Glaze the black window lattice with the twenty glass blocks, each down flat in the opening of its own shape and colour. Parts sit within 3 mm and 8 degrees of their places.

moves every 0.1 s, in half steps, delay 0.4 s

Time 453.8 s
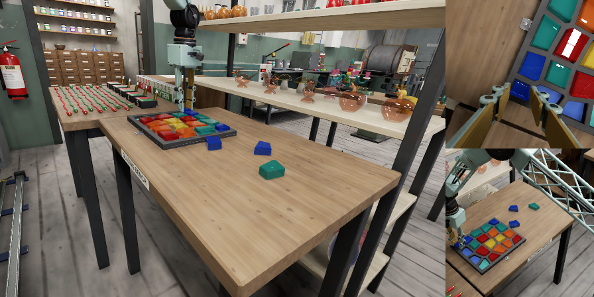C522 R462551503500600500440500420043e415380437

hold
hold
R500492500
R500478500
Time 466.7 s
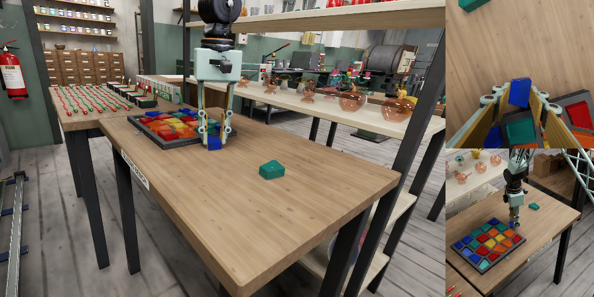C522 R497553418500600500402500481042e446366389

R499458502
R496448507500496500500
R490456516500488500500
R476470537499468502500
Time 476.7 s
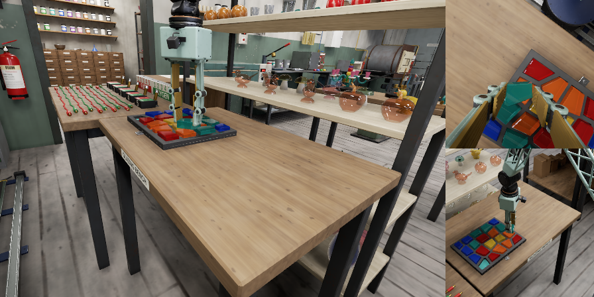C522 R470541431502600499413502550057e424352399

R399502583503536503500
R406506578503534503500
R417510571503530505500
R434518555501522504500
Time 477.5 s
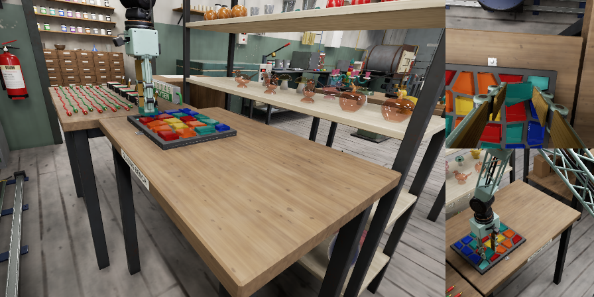C522 R428543466501600499451502587057e398353424

hold
hold
hold
R502508501500502500500
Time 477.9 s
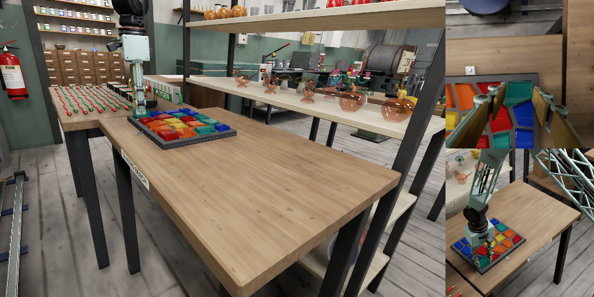C522 R424547469500600500455500589057e398356427

R502516501
R502520501
R500514500
hold
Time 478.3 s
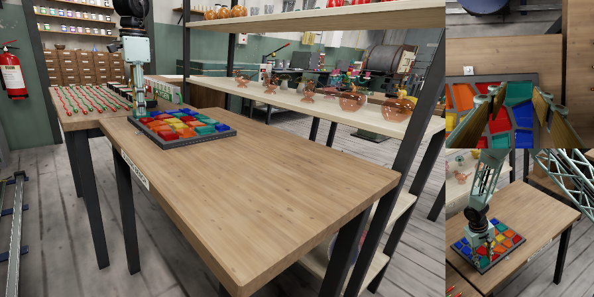C522 R424547469500600500455500589057e398356427

R500502500
hold
hold
R500500500
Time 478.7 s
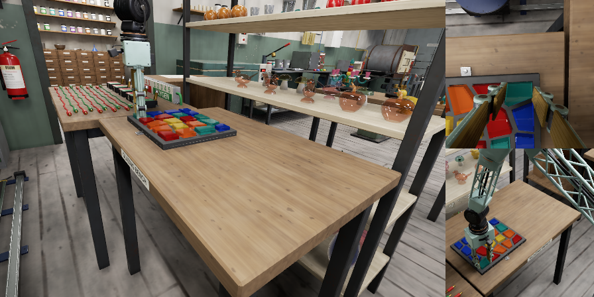C522 R424551469500600500456500590057e399358429

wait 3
R500500500500500500510
R500500500500500500504
hold
hold
R500494500
R500482500
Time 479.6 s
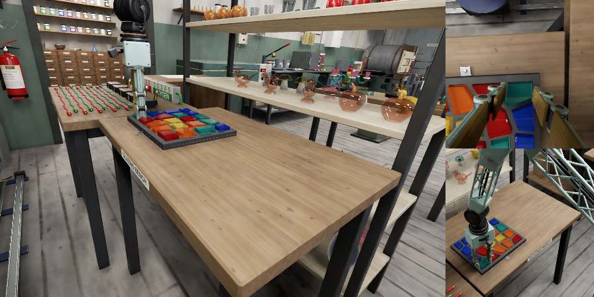C522 R424551469500600500455500590061e399358429

R500454500
R499412502
R502382499500500500540
R510378494500500500540
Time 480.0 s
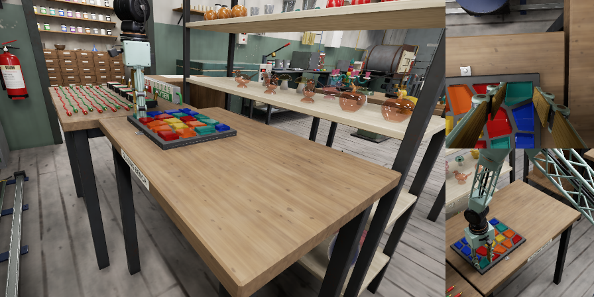C522 R424548469500600500455500590062e399357428

R528396487498500501540
R557426474498500501540
R583458462498500501540
R599484454498500501540
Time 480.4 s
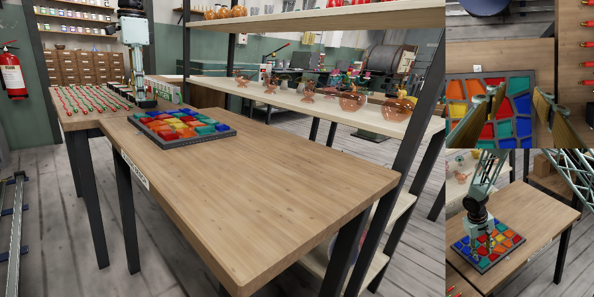C522 R425527469501600501455499590064e391342416

R597498456498500499540
R581504462498500499540
R557502474499500498540
R533502484499500498529
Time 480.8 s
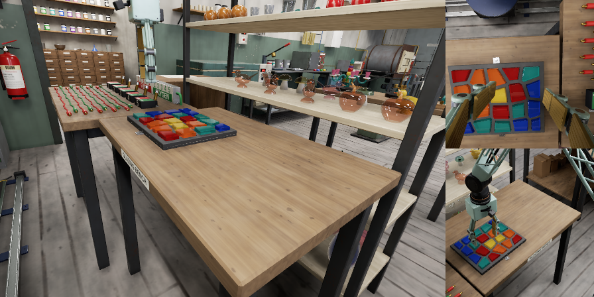C522 R441516462500600501455499589119e397338405

R514500493
hold
R502500501
hold
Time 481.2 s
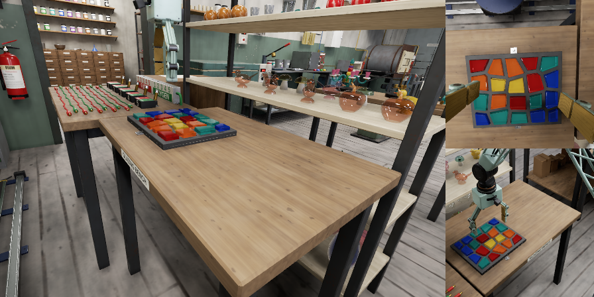C522 R453516455499600501455499589175e405339401

hold
hold
hold
hold
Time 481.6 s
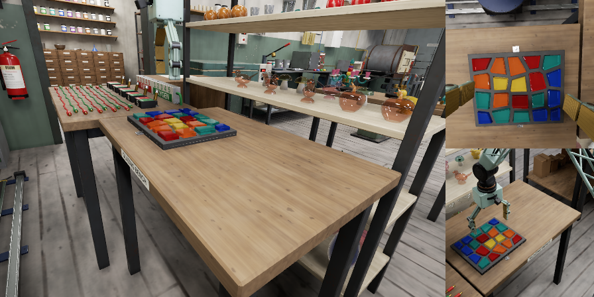C522 R454516455500600500455500589176e404339401

hold
hold
hold
hold
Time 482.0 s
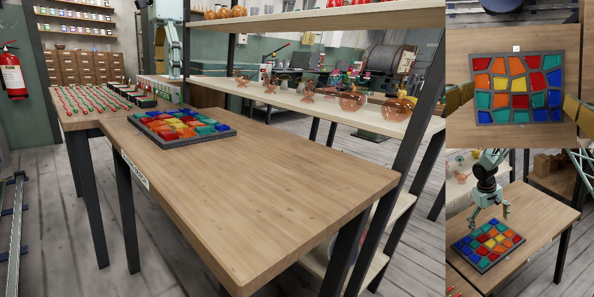C522 R454516455500600500455500589176e404339401

hold
hold
hold
hold
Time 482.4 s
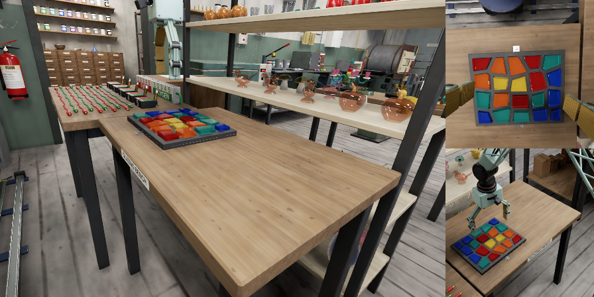C522 R454516455500600500455500589176e404339401

done
